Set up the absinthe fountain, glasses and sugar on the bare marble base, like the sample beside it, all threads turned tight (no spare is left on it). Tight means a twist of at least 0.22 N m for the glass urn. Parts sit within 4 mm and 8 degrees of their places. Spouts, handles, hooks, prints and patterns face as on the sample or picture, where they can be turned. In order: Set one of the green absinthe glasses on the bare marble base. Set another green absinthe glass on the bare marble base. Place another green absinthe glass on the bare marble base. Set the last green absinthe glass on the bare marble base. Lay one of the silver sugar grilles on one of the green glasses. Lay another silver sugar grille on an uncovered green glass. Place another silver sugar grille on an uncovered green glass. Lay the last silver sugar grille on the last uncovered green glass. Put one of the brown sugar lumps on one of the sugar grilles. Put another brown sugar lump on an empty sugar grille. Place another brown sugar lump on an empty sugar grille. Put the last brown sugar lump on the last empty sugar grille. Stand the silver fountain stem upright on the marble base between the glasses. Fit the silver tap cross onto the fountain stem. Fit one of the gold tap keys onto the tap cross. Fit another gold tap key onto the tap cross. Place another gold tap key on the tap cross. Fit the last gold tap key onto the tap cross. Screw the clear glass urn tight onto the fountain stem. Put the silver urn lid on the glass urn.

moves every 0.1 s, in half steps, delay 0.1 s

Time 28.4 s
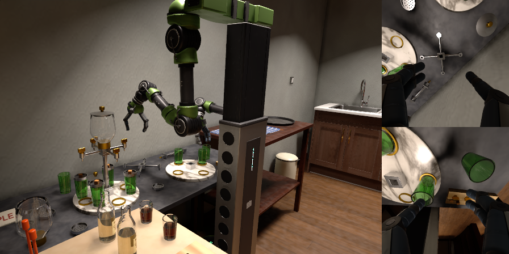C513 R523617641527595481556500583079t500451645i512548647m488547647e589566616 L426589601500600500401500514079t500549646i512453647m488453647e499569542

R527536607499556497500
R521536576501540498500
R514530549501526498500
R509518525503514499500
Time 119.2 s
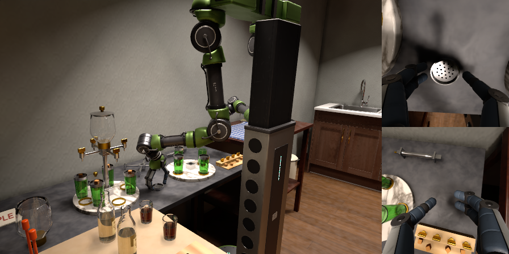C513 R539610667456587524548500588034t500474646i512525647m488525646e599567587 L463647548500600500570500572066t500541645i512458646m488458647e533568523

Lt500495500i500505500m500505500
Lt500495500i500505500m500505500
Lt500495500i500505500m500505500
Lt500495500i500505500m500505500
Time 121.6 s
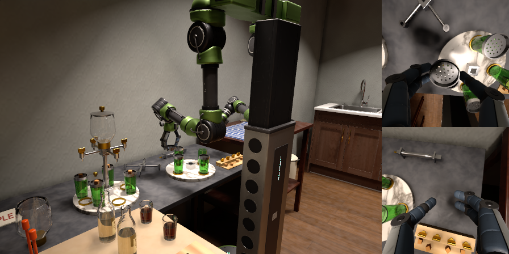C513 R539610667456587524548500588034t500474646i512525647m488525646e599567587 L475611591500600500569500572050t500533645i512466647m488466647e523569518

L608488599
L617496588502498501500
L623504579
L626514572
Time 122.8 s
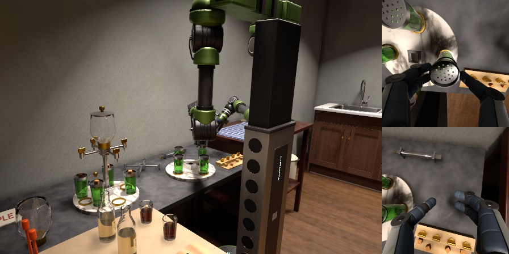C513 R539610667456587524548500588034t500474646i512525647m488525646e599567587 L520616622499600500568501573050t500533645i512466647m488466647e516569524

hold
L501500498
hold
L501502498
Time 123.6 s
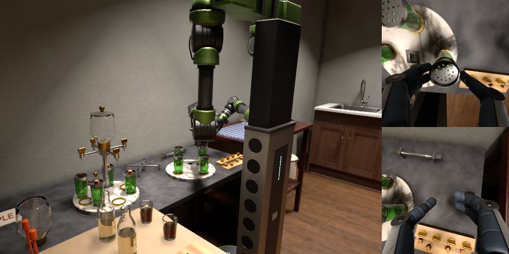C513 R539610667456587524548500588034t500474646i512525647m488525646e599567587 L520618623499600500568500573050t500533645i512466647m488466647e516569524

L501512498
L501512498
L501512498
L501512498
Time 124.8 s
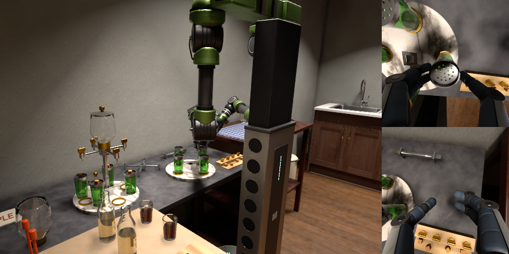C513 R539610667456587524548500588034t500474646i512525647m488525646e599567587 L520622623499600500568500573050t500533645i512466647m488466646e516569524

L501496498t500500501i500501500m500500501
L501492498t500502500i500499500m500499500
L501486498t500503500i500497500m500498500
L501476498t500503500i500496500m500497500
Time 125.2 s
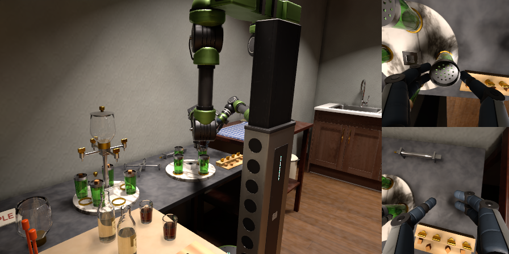C513 R539610667456587524548500588034t500474646i512525647m488525646e599567587 L520622623499600500568500573054t500536646i512465647m488465647e516569524

L501470498t500502500i500497500m500497500
L501470498t500502500i500499500m500499500
L501474498
hold
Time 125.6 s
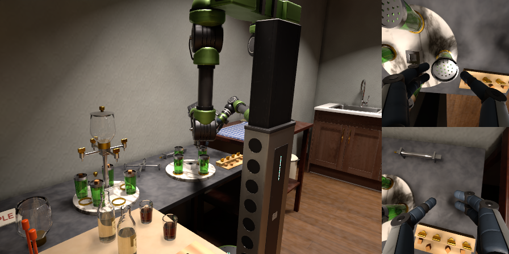C513 R539610667456587524548500588034t500474646i512525647m488525646e599567587 L520617623499600500568500573059t500538646i512462647m488462647e516569524

L501490498t500501500
hold
hold
hold
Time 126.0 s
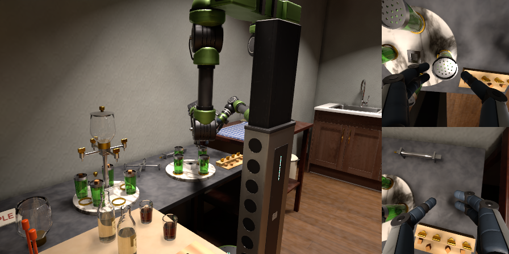C513 R539610667456587524548500588034t500474646i512525647m488525646e599567587 L520616623499600500568500573060t500539646i512462647m488462647e516569524

R502494505506498502500 L509494499498500499500t500496500i500504500m500504500
R506486518514494504500 L522490500496502498500t500495500i500505500m500505500
R510470539528488505500 L546486504490504498500t500495500i500505500m500505500
R517454559543484507500 L569484507486506496500t500495500i500505500m500505500
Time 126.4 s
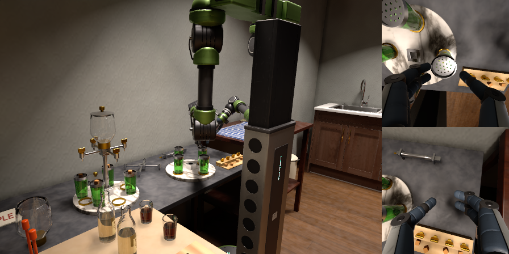C513 R539609669455585527547497588034t500474646i512525647m488525646e598567587 L522615623500600499569501573053t500535646i512465647m488466647e516569525

R526436578557476509500 L596490509481506494500t500499500i500501500m500501500
R534422590566472508500 L616498511478506495500t500495499i500504499m500504499
R541410595574466505500 L626514513476508495500t500498500i500503500m500502500
R548404593577464502500 L630526515474508494500t500496499m500503499
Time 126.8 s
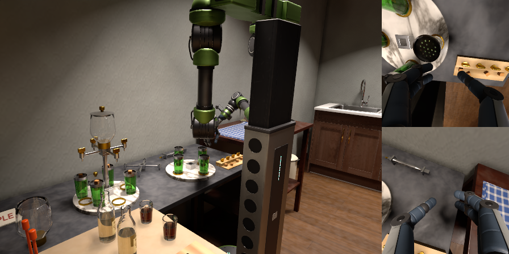C513 R543599682446572544536472589034t500474646i512525647m488525646e596568589 L537614624502599489571507570045t500531645i512469646m488469646e516569532

R552400589579462498500 L625546513476506495500t500500501m500501500
R557398582578462494500 L616560511476506495500t500501500
R563398574577460486500 L600576509481504494500t500501500
R567398567577460482500 L582586506484504496500
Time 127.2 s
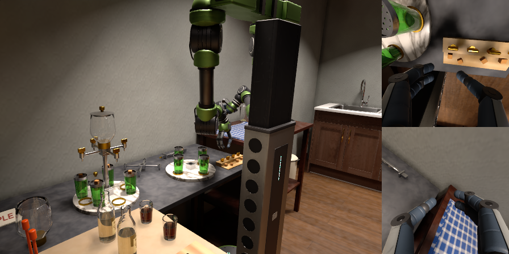C513 R551582697436550558518436575034t500474646i512525647m488525646e594569594 L556621627503597475574514565043t500531646i512471647m488471646e520567544

R572398562575458477500 L559588503489502495500
R574400557572458472500 L541582500493502497500
R578406552570458466500 L524564499
R580410548567458463500 L512546498
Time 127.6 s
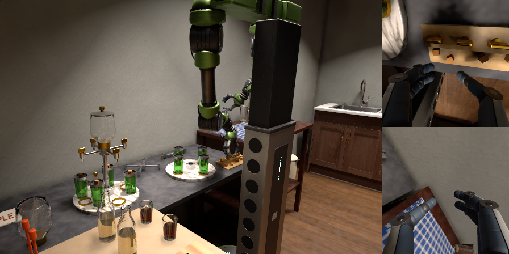C513 R561568707428535560497412548034t500474646i512525647m488525646e593569604 L565634628505595468575518563043t500531645i512471647m488471646e524565552

R585416546565458458500 L505526498
R588420543563458453500
R593426543558458448500
R596432540553460444500
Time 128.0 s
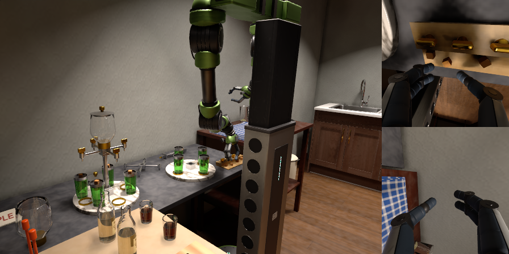C513 R576553716421531553466406505034t500474646i512525647m488525646e596568617 L567640628505595468576518563043t500531645i512471647m488471646e525564554

R601438540549460440500
R606440537547462435500
R613442536542462431500
R618446534536464428500
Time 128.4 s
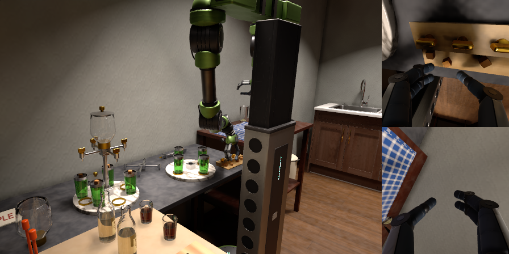C513 R590544722422542546443422475034t500474646i512525647m488525646e602565631 L567640628505595468576517563043t500531645i512471647m488471646e525564554

R624448530529466425500
R627450527525468424500 L501498498
R629452523520470422500
R629454519514472424500
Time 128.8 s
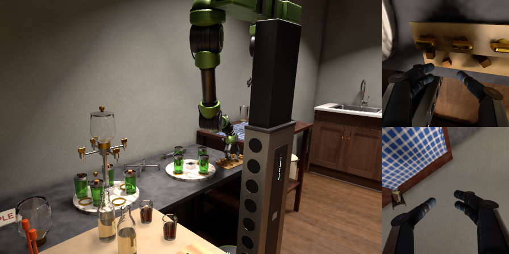C513 R612536728437566541425460448034t500474646i512525647m488525646e610559644 L567640628505595468576517563043t500531645i512471647m488471646e525564554

R618460512509476430500
R604468506506482440500
R577478502503488456500
R553486498501492470500
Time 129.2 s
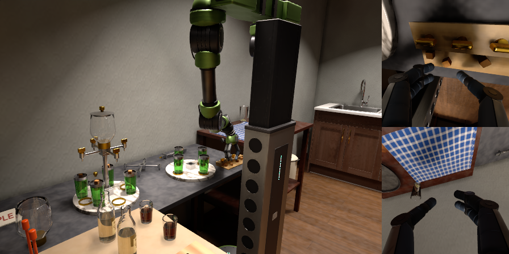C513 R631530730460583538423492436034t500474646i512525647m488525646e617553652 L567640628505595468576517563043t500531645i512471647m488471646e525564554

R529492497502496484500
R514496497501498492500
hold
hold
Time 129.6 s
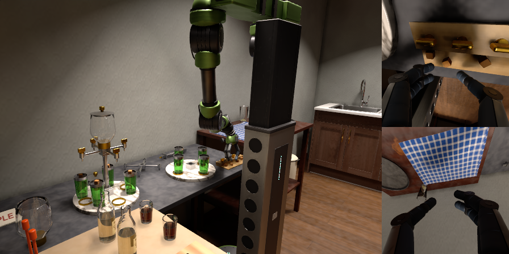C513 R636530731467587538424500434034t500474646i512525647m488525646e618551654 L567640628505595468576517563043t500531645i512471647m488471646e525564554

hold
hold
hold
R498498495
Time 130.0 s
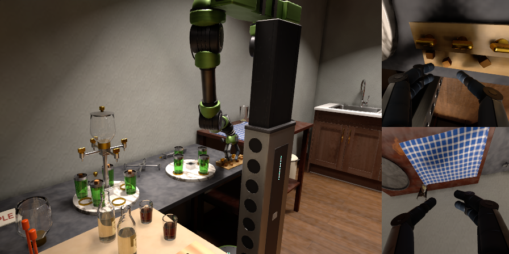C513 R636530731467587538425500434034t500474646i512525647m488525646e618551654 L567640628505595468576517563043t500531645i512471647m488471646e525564554

R497496492
hold
hold
hold
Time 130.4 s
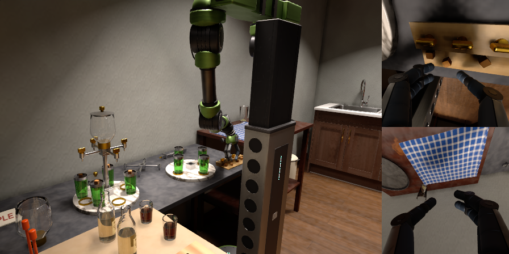C513 R636529730467587538425500434034t500474646i512525647m488525646e618552654 L567640628505595468576517563043t500531645i512471647m488471646e525564554

hold
Lt500496500i500505500m500504500
hold
Lt500495500i500505500m500504500
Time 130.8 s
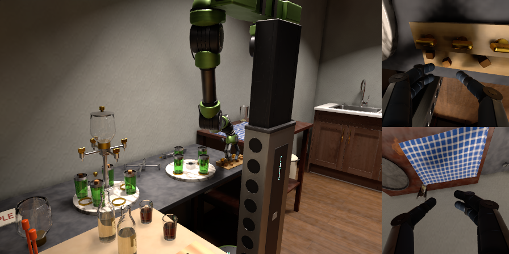C513 R636529730467587538425500434034t500474646i512525647m488525646e618552654 L567640628505595468576517563041t500530645i512471647m488471646e525564554

Lt500496500i500505500m500504500
Lt500496500i500505500m500504500
Lt500496500m500504500
Lt500499500i500501500m500501500
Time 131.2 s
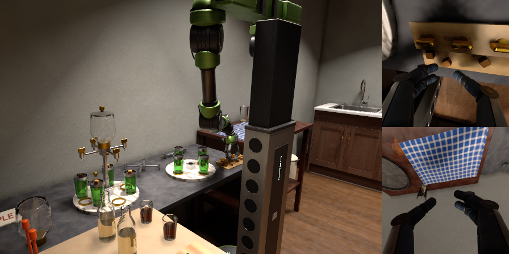C513 R636529730467587538425500434034t500474646i512525647m488525646e618552654 L567640628505595468576517563029t500524645i512479647m488477646e525564554

Lt500495499i500504499m500503499
Lt500499500i500501500m500500501
Lt500496499i500504499m500503500
Lt500500501i500501500m500500501
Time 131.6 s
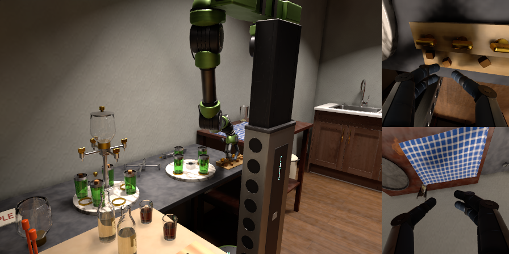C513 R636529730467587538425500434034t500474646i512525647m488525646e618552654 L567640628505595468576517563023t500520645i512481646m488479646e525564554

Lt500501501i500499501m500501500
Li500498501
hold
Li500499500
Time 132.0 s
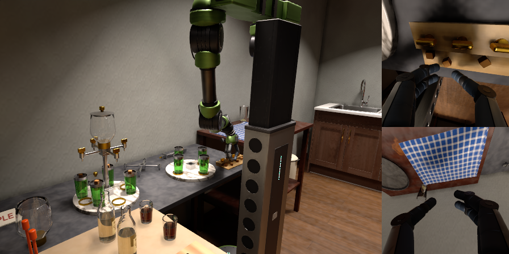C513 R636529730467587538425500434034t500474646i512525647m488525646e618552654 L567640628505595468576517563023t500521646i512481647m488480647e525564554

hold
hold
L499500497504506502500
L500500496508514501500
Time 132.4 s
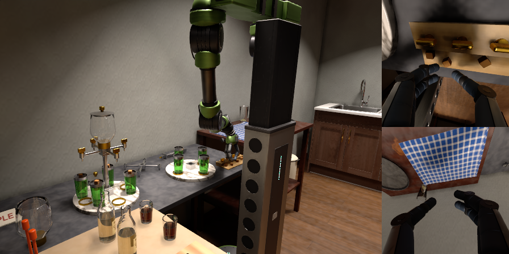C513 R636529730467587538425500434034t500474646i512525647m488525646e618552654 L567640628505595468576517563024t500521646i512480647m488480647e525564554

L500504494514526504500
L501508492518536503500
L501518492518538503500
L501528492516532502500
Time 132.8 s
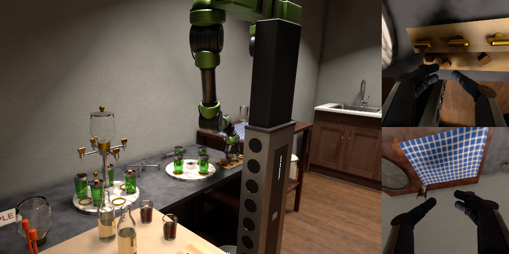C513 R636529730467587538425500434034t500474646i512525647m488525646e618552654 L567641627499597475584514553024t500521646i512480647m488480647e525565552

L500532494
L500528496506510500500
L499518497
hold
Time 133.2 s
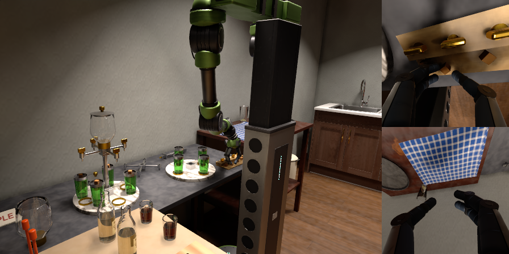C513 R636529730467587538425500434034t500474646i512525647m488525646e618552654 L567646627496598480589512544024t500521646i512480647m488480647e525565551

hold
hold
hold
Lt500494500i500506500m500505500
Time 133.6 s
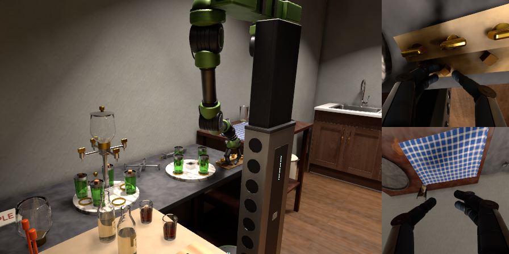C513 R636529730467587538425500434034t500474646i512525647m488525646e618552654 L567646627496598481589512544024t500521646i512480647m488480647e525565551

hold
Lt500494500i500506500m500505500
Lt500495500i500505500m500505500
Lt500498499i500502499m500501499
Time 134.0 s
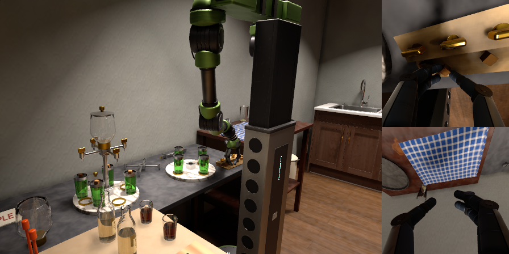C513 R636529730467587538425500434034t500474646i512525647m488525646e618552654 L567646627496598481589512544013t500515646i512485647m488485647e525565551

Lt500495498i500505498m500503499
Lt500491496i500508497m500505498
Lt500490496i500509497m500506498
L501496498i500510496
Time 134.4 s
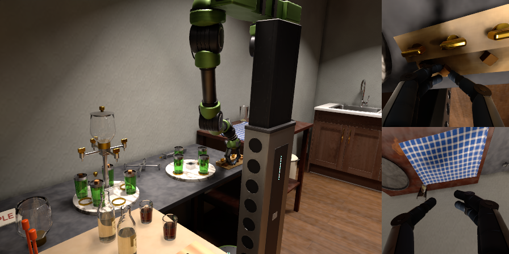C513 R636529730467587538425500434034t500474646i512525647m488525646e618552654 L567646627496598481589512544009t500513645i512486647m488488646e525565551

L501492498i500512496m500504499
L501484498
L501476498
L499472497
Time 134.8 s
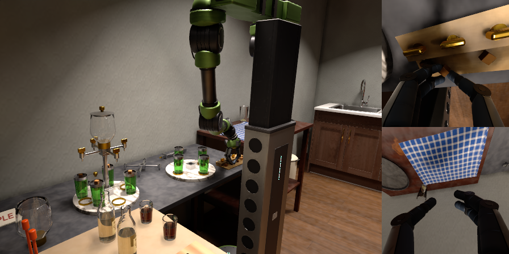C513 R636529730467587538425500434034t500474646i512525647m488525646e618552654 L567645627496598481589512544005t500512644i512485647m488493644e525565551

L499474497t500492497i500513495
L499480497
hold
hold
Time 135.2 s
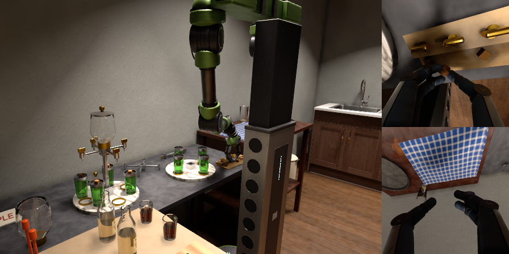C513 R636529730467587538425500434034t500474646i512525647m488525646e618552654 L567641627496598481589512544005t500511644i512485647m488493644e525566550

hold
hold
B497498500
B488493500
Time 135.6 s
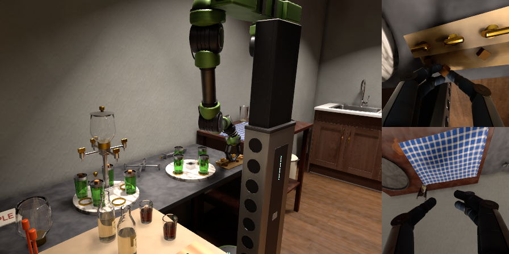C513 R636529730467587538425500434034t500474646i512525647m488525646e618552654 L567641627496598481589512544005t500511644i512485647m488493644e525566550

B474486501
B461480501
B452475501
B449473501
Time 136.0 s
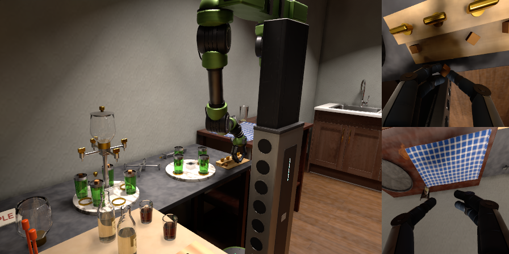C513 R647529727468587537425500434034t500474646i512525647m488525646e629552651 L579641623497598481589512544005t500511644i512485647m488493644e535566547

L503498497 B453475501
B462480501
Lt500493498i500514495m500502499 B475487500
hold
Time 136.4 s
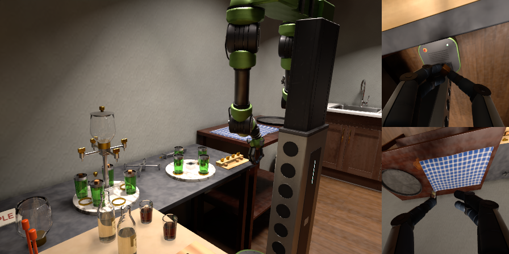C513 R671529720466586538425500434034t500474646i512525647m488525646e649552645 L601641617495598481589513544005t500511644i512485647m488493644e557566541

R481498503
hold
hold
hold
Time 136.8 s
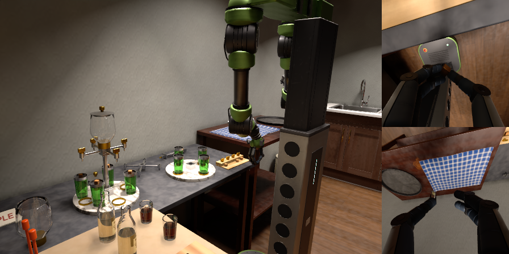C513 R668529721467587537425500434034t500474646i512525647m488525646e652552644 L600641617496598481589512544005t500512645i512486647m488494644e559566540

hold
hold
hold
hold
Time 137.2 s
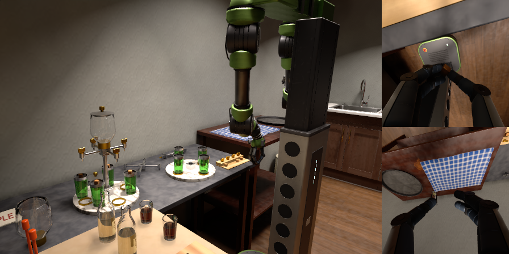C513 R671530720467587538425500434034t500474646i512525647m488525646e652552644 L602641617496598481589512544005t500512645i512486647m488494644e559566540

hold
hold
hold
hold
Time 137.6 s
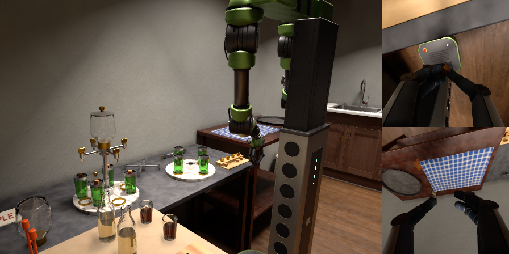C513 R669529721467587537425500434034t500474646i512525647m488525646e652552644 L601641617496598481589512544005t500512645i512486647m488494644e559566540

L493492495500498500500
L482484490500496500500
L459468483500490500500
L437454474500484500500
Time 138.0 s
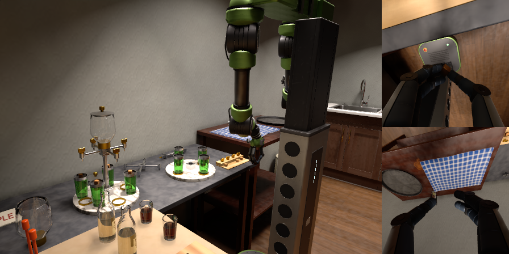C513 R670530721467587537425500434034t500474646i512525647m488525646e652552644 L600640617496598481588512545005t500512645i512486647m488494644e559566539

L411444463500476500500
L395438456500470500500
R500498496 L382436451500468500500
L378438449499466502500
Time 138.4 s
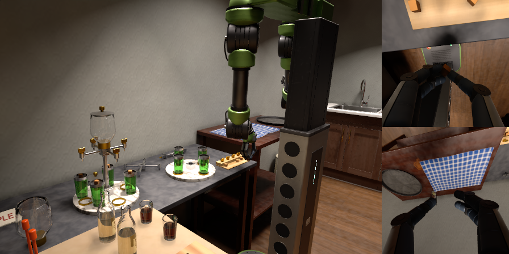C513 R669529721467587537425500434034t500474646i512525647m488525646e652552644 L586631611499598481582511556005t500512645i512486647m488494644e554568529

L374442450499466502500
L372444449499466502500
L370446448499466502500
L368450447499464502500
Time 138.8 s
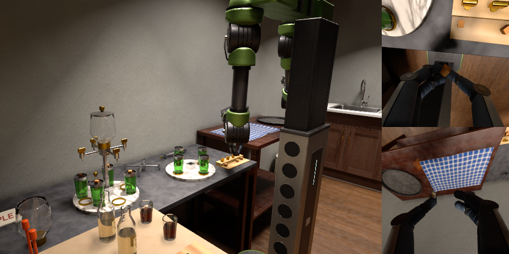C513 R669529721467587537425500434034t500474646i512525647m488525646e652552644 L568623605503598481571511569005t500512645i512486647m488494644e551569517

L368454447499464502500
L368458447499464502500
L368466447499464502500
L370474448499466502500
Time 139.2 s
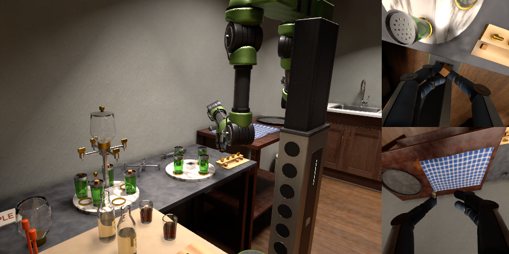C513 R669529720467587537425500434034t500474646i512525647m488525646e652552644 L545614596507598482554511583005t500512645i512486647m488494644e552569509

L382490451497468501500
L398502458497474501500
L426512469499480502500
L452514480499488502500i500514494m500501500
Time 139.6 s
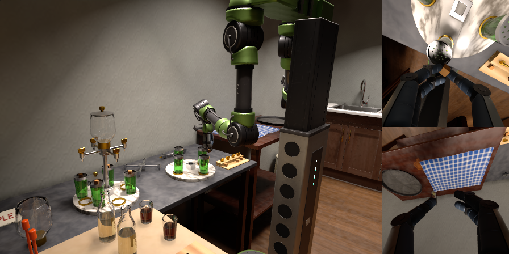C513 R669529721467587537425500434034t500474646i512525647m488525646e652552644 L527612589510598483539512591005t500512645i512486647m488494644e555569507

L475512487
L490506494
hold
hold
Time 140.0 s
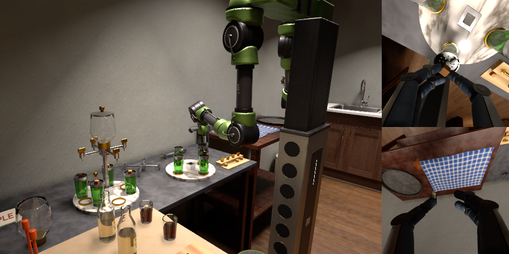C513 R669529721467587537425500434034t500474646i512525647m488525646e652552644 L522614587510598483536512593005t500512645i512486647m488494644e555569508

hold
L498502499501496503500
L498504499500492506500
L498506499499488508500
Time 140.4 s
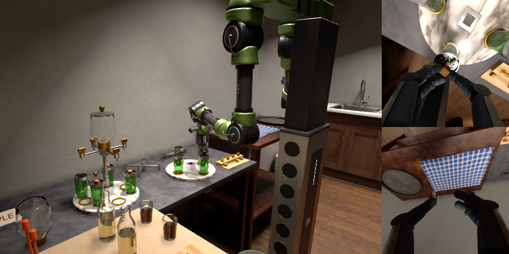C513 R669529721467587537425500434034t500474646i512525647m488525646e652552644 L522614587510598483535513593005t500512645i512486647m488494644e555569508

L499506497499488508500
L499508497
L499510497
L499512497
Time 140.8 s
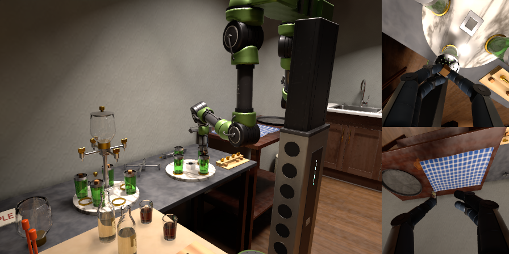C513 R669529721467587537425500434034t500474646i512525647m488525646e652552644 L522616588507598483529514595005t500512645i512486647m488494644e556569506

L501514498
L501514498
L502514496
L500512496
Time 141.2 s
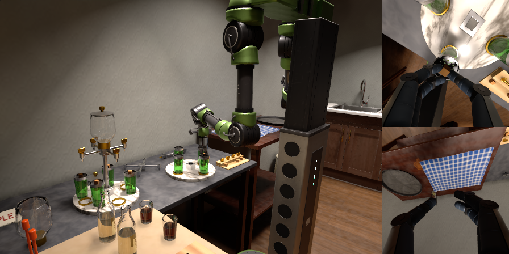C513 R669530721467587537425500434034t500474646i512525647m488525646e652552644 L522618588507598483529515595005t500512645i512486647m488494644e556569506

L500512496
hold
hold
hold
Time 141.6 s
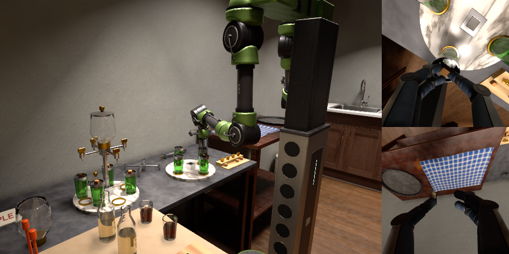C513 R669529721467587537425500434034t500474646i512525647m488525646e652552644 L522620587507598483529514595005t500512645i512486647m488494644e556569506

L501500498
hold
Lt500496499i500507497m500499500
Lt500501500i500501500m500501500
